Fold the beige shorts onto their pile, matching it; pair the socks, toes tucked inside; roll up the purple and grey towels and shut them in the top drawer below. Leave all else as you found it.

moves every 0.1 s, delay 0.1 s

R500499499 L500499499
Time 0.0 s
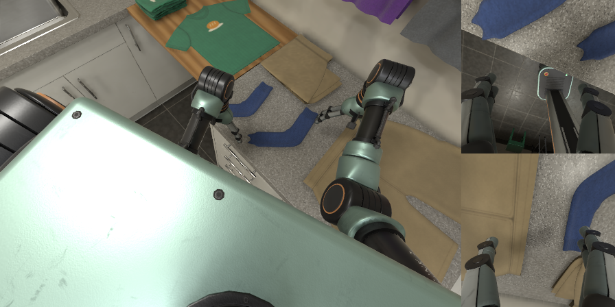C567 R595655342500600500412500548126t500425646i512574647m488574647e564608269 L493660342500600500588500453126t500575645i512426647m488426647e459628275 E529568

E491496
E468486
E435472
E401457
E374446
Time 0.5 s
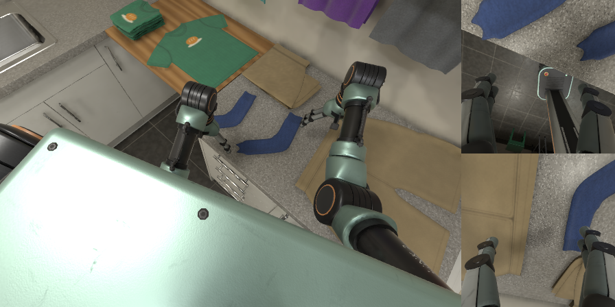C561 R571656358500600500404500528126t500425646i512574647m488574647e557608280 L472661336500600500596500472126t500575645i512426647m488426647e453628263 E517563

E360440
E361440
E375445
E401457
E438473
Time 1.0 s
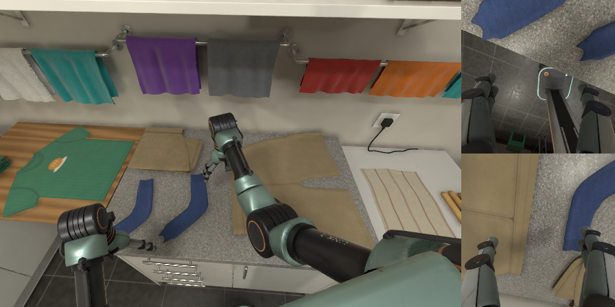C544 R481659370500600500408500461126t500425646i512574647m488574647e520612301 L419665290500600500592500539126t500575645i512426647m488426647e450632222 E478546

hold
hold
hold
hold
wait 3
B501493493
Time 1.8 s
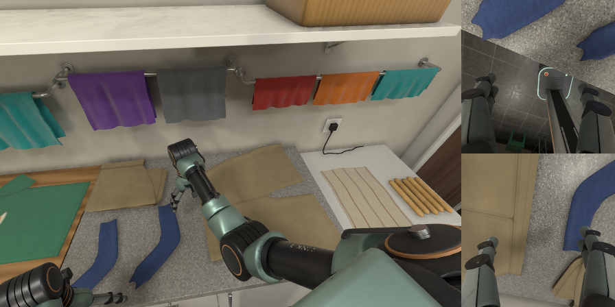C542 R467660366500600500413500451126t500425646i512574647m488574647e512613302 L413665280500600500587500549126t500575645i512426647m488426647e452633215 E471543

B502481479
B503466464
B504453451
B505443441
B505438436
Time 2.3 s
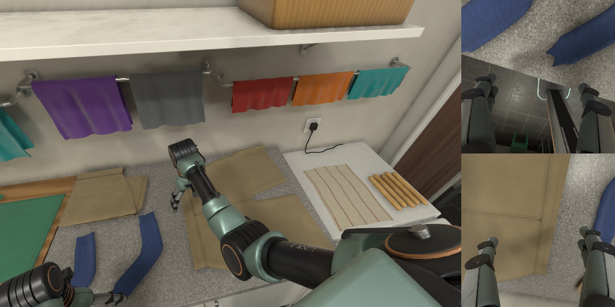C541 R468660367501600500413501451126t500425646i512574647m488574647e520613305 L415666281501600500587500549126t500575645i512426647m488426647e457633221 E471543

B505439436
B504443440
B503452448
B503462459
B502478475
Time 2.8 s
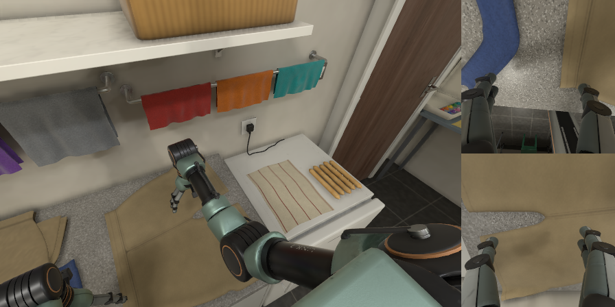C542 R466660366500600500413500451126t500425646i512574647m488574647e514613301 L413665279500600499587501549126t500575645i512426647m488426647e452633216 E471543

B501491490
hold
hold
hold
hold
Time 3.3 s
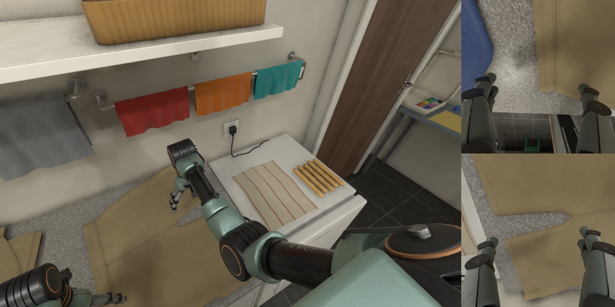C542 R467660366500600500413500451126t500425646i512574647m488574647e513613302 L413666280500600500587500549126t500575645i512426647m488426647e453633216 E471543

hold
hold
hold
hold
hold
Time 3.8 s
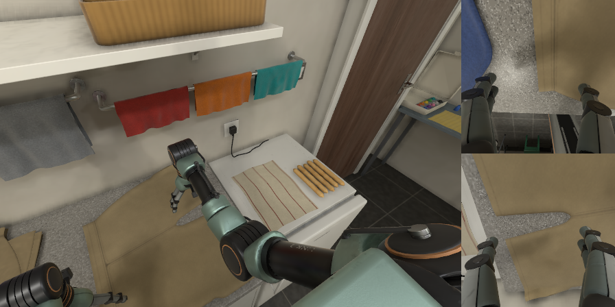C542 R467660366500600500413500451126t500425646i512574647m488574647e512613302 L413665280500600499587500549126t500575645i512426647m488426647e451633215 E471543

E512505
E539515
E571528
E594537
E597539
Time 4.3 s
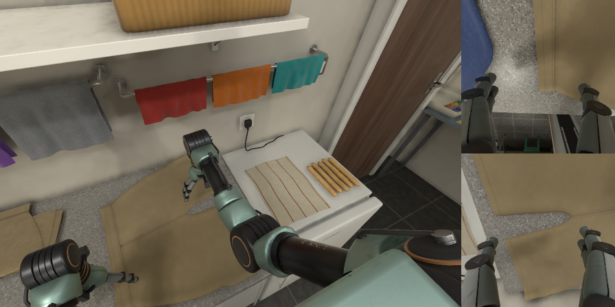C546 R490659372500600500406500467126t500425646i512574647m488574647e524612300 L422664296500600500594500533126t500575645i512426647m488426647e449632225 E481547

E577531
hold
hold
hold
hold
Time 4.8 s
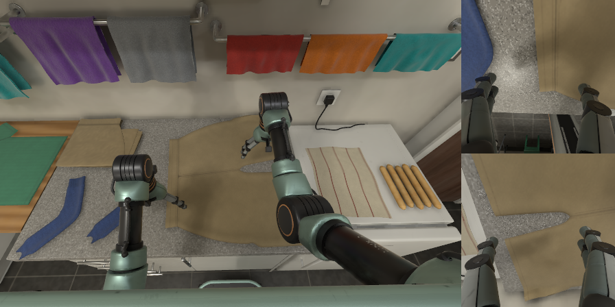C553 R534657371500600500400500499126t500425646i512574647m488574647e543610292 L445663320500600500600500502126t500575645i512426647m488426647e449630245 E500554

hold
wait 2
R501498501501504501500t500507500i500493500m500493500 L500497502501500500500t500492500i500508500m500508500
R502496503502509502500t500512500i500488500m500488500 L500495505502500500500t500488500i500512500m500512500
R503494505503514503500t500511500i500489500m500489500 L501493508502500500500t500489500i500511500m500511500
R503493506503516503500t500509499i500490499m500490499 L501492510503500500500t500491500i500511500m500511500
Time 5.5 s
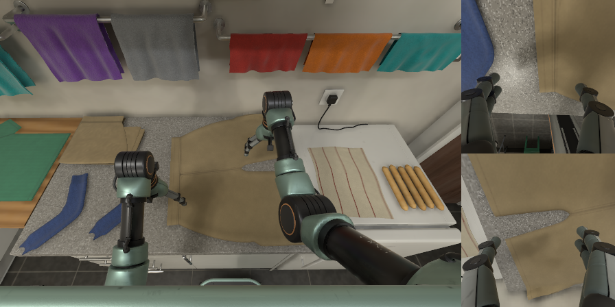C553 R534656372498600502400498508113t500434646i512564647m488564647e544610292 L446662322500600501600500502113t500566646i512436647m488436647e449630247 E500554

R503492507503518503500t500507500i500489500m500489500 L500492511503500500500t500493500i500511500m500511500
R503492507504519504500t500506500i500489500m500489500 L500491511503500500500t500494500i500511500m500511500
R503492507504519504500t500506500i500488500m500488500 L500491511503500500500t500494500i500511500m500511500
R503493507504518504500t500507500i500489500m500489500 L500492511504500500500t500494500i500511500m500511500
R503493507504518503500t500507500i500489500m500489500 L500492512504500500500t500493500i500511500m500511500
